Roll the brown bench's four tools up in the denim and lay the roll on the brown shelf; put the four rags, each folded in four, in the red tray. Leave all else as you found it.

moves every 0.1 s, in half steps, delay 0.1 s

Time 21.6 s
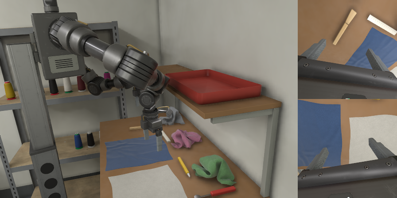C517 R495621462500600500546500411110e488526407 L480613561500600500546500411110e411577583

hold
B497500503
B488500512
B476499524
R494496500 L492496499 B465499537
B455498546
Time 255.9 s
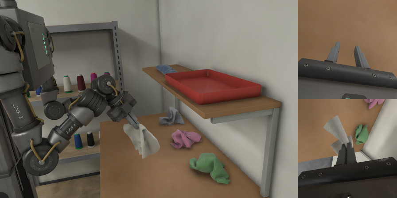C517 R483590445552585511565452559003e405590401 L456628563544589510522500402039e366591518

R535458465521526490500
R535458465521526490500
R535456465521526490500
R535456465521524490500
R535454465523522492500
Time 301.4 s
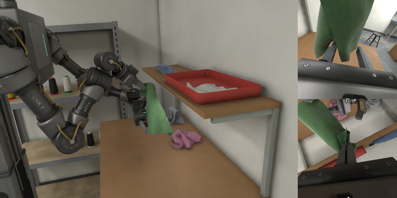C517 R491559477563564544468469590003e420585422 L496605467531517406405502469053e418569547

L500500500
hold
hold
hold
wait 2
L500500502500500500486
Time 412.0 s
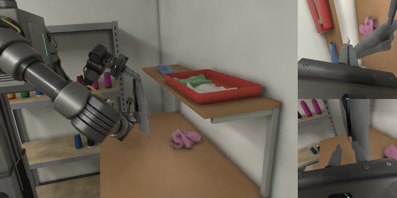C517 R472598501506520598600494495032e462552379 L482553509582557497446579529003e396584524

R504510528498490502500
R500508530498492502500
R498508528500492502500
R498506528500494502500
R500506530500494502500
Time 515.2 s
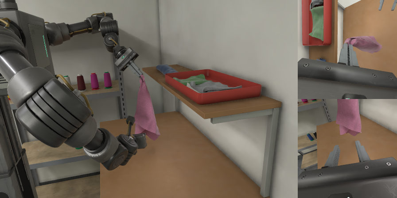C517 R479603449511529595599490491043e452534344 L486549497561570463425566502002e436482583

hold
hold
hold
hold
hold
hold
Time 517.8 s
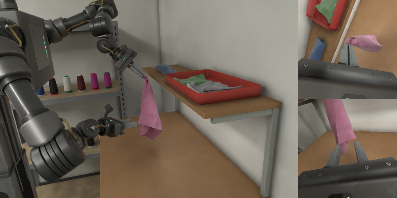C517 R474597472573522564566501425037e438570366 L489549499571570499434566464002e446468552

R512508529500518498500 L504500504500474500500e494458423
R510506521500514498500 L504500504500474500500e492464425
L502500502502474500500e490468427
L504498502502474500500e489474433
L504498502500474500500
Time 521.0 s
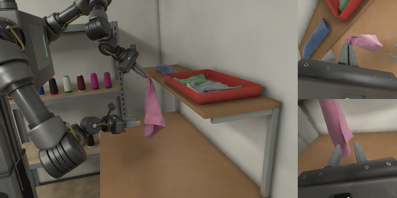C517 R479599479582522552553501415034e433579382 L491549501566570528454566441002e443456522

R521504512500508500500
R521504510498506500500
R521504510500506500500
R521504510500506500500
R521506510500506500500
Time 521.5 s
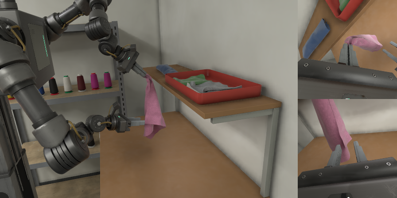C517 R485600482586522547548501412034e433580389 L491549501566570528454566441002e443456522

R521504510
R521506508500504502500
R522506504
R522506500500502500500
R524504500
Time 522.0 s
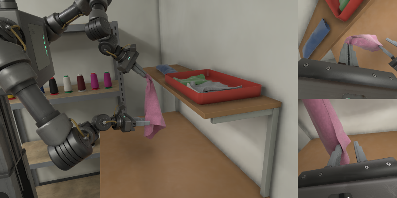C517 R490601484587523544545501411034e434580392 L491549501566570528454566441002e443456522

R522504500
R518504501
R512504503
L500500500
hold
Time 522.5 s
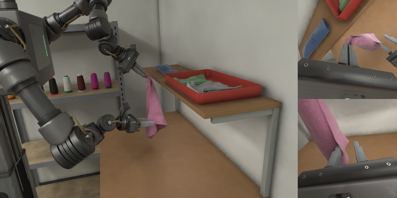C517 R495603484587522543544501410034e436579392 L491549501566570528454566441002e443456522

hold
hold
hold
R500500500
hold
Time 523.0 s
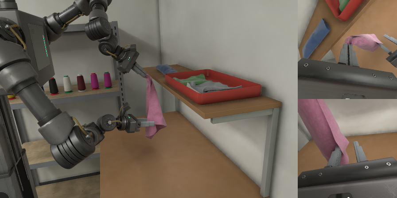C517 R495603484587522543544501410034e436579392 L491549501566570528454566441002e443456522

hold
hold
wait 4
R498500502500500500494
R498500504500500500482
R496500506
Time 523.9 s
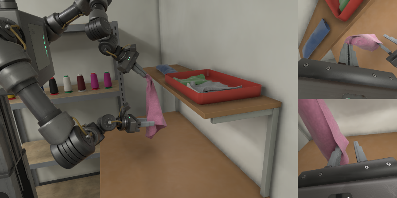C517 R495603484587522543544501410034e436579392 L491549501566570528454566441002e443456522

R495498508498500500488
R495498510
R495498510500500500494
R496500506
R498500504
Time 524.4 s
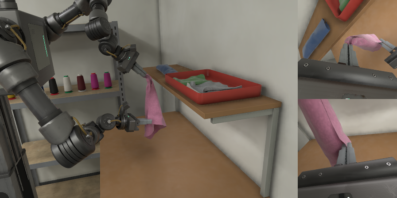C517 R494603486587523543544500410002e436580395 L491549501566570528454566441002e443456522

hold
R500500500
hold
hold
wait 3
R500500500500498500500
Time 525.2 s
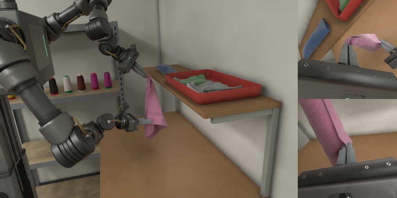C517 R494603486587523543544500410002e436580395 L491549501566570528454566441002e443456522

R500500496500492502500 L498502500
R499500490500486504500 L498504500498502502500
R497500482500478506500 L496508498496504504500
R496500480500472504500 L492508497496506506500
R496498478500468502500e544446419 L490510497496508506500
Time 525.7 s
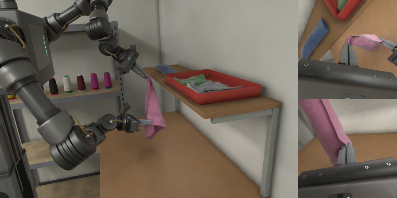C517 R493603484581525553554501416002e439577387 L490550501565572525452564440002e443456524

R494498479500466502500e542442425 L490510499496506504500
R494496479498464502500 L492510499496506504500
R494496479498466502500 L490510499496506506500
R494496479496466500500 L490510499496508506500
R492498479492466499500 L488510499496508506500
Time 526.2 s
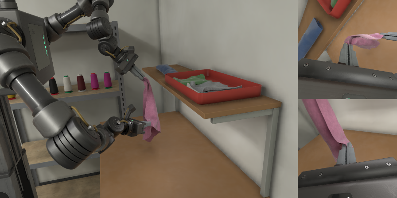C517 R492602479564526572574501433002e448563369 L488553500563575519446560441002e444457529

R490496479492466503500 L490508499494508506500
R490494479490464505500 L488506501494508506500
R489494481490464505500 L488506499494508506500
R489492481490464505500 L488508499496506506500
R490492479489464507500e531438482 L486508499496508506500
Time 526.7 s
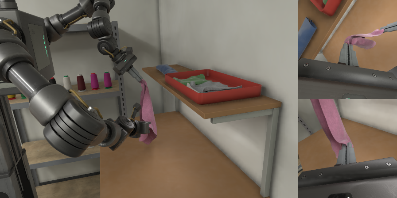C517 R489601473537534587592499461002e454549358 L485555500560579510438554443002e444458537

R490492477489466507500 L486508499494508506500
R490488477490470505500 L486508499494510506500
R488488479488474503500 L484510499494510506500
R487488481486478499500 L482510499496510506500
R488486479486482495500 L480510498494510506500
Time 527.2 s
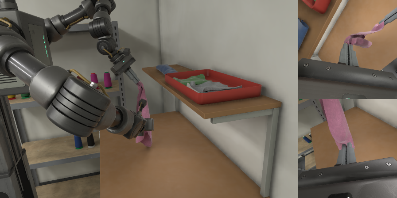C517 R486598467511544589599501487002e460535354 L481557500557582502431548445002e444460544

R486486475483486489500 L480512498493512508500
R484486473477486486500 L478514498493514508500
R482486475471488486500 L476516498495514508500
R480484474469488488500 L474516498495514508500
R478484474467490487500e520444504 L472518498493514508500e498514532
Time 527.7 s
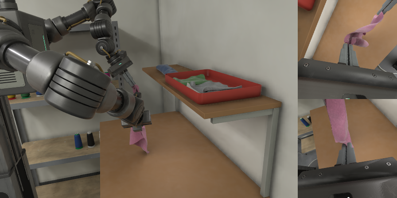C517 R482595460506560580599489500002e463525351 L476561499551586492423541452002e444463553

R478484474467492491500 L472518496491514507500
R476482476468494496500 L472518496491514507500
R476482476468494498500 L470520496491514507500
R476482478468496498500 L470522496491514509500
R476480478466496497500 L468522496491514509500
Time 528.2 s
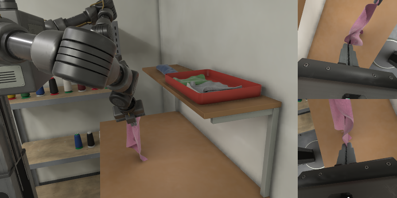C517 R476590453506580560598485510002e467512353 L468566498543588480415533459002e443469562

R474480478466498497500 L468524496491514509500
R473480480466498497500 L466526495491512509500
R471482482468498498500 L466528493493512512500
R471482482468498500500 L464530493493512512500
R469482484470498500500e528442578 L464532493493510512500
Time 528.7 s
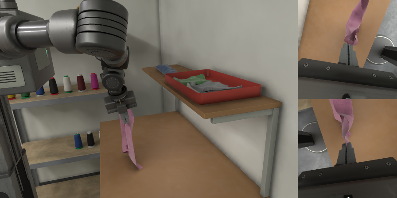C517 R470585448508593535598486517002e475499365 L460573496532590469408522468002e442478571

R469482484472498500500 L464532493495510512500
R475488488478500500500 L470526496495508510500
R483492493484500501500 L480518496497504508500
R490496495490500501500 L490510497
hold
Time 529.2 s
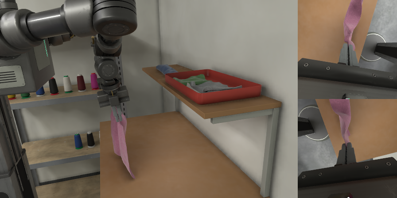C517 R464582445508598516597489520002e480488382 L453579495522591464405513473002e442486575

hold
hold
L498500500
hold
hold
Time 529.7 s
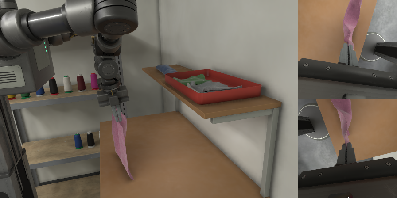C517 R464582444507599515597490520002e480487383 L452580495522591464405513473002e442487575

hold
hold
hold
hold
hold
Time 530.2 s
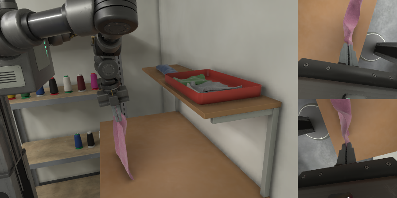C517 R464582444507599515597490520002e480487383 L452580495522591464405513473002e442487575

hold
hold
hold
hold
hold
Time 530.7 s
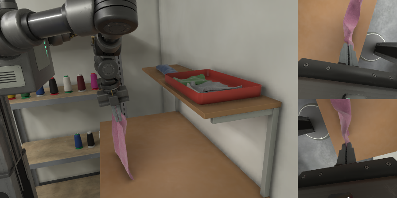C517 R463582444507599515597490520002e480487383 L452580495522591464405513473002e442487575

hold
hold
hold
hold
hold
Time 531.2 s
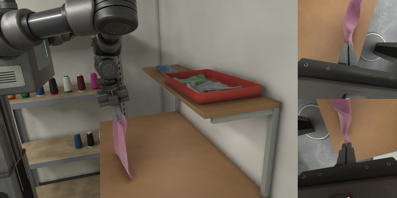C517 R463582444507599515597490520002e480487383 L452580495522591464405513473002e442487575

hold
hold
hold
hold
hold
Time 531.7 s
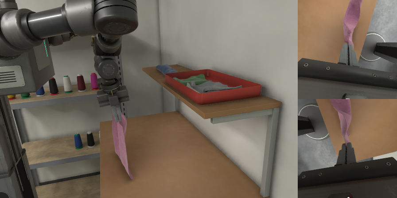C517 R463582444507599515597490520002e480487383 L452580495522591464405513473002e442487575

R490494493498498504500 L490492503502502504500
R481488485497498508500 L478484504503504510500
R470482478495498510500 L463476505503506516500
R460480473493498513500 L454476504505508518500
R454484476493498517500 L450480502502508520500
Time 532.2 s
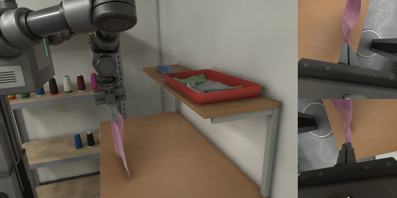C517 R459579441502599513598495521002e479485382 L447576496513593465403505476002e441483575

R451488482494498520500 L448486496498508520500
R449494486494498520500 L446494492496508522500e502496500
R447498488494498522500 L447498490496508522500
R445500488496498522500 L445500488496508522500
R443500488496498522500 L443500488494508520500
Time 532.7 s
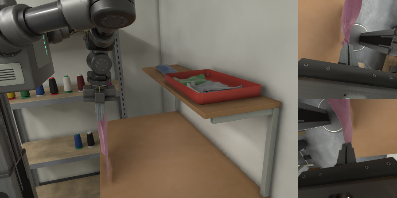C517 R446577436484598508596514523002e479483381 L433574494494593463402487483002e441480575

R443498488494496522500e504506500 L445498488494508520500
R443502488494496522500e504510504 L443502488496508520500
R447512490494498520500e506520506 L445512490496508520500
R451522490494498520500 L451522490497506518500
R467530491 L468530494499504512500
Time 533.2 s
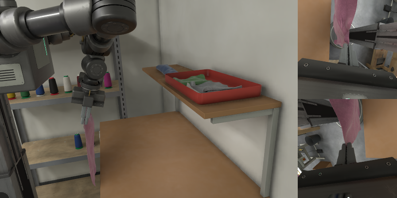C517 R431579433467594503592532524002e480487381 L419575491475589461405470491002e442485574

R486536497498500506500 L486536495502502506500
R498544500498500500500 L498544498504500500500
R502548500498500498500 L502548500506500498500e512532481
R502542500 L502544502e509526485
R502530500500500496500 L502532502502500498500
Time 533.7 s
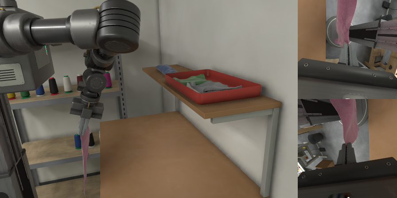C517 R429589433463593501591535523002e481498384 L416586491472589464406467491002e445495570

R500516500 L500516502
hold
R500500500 L500500500
hold
hold
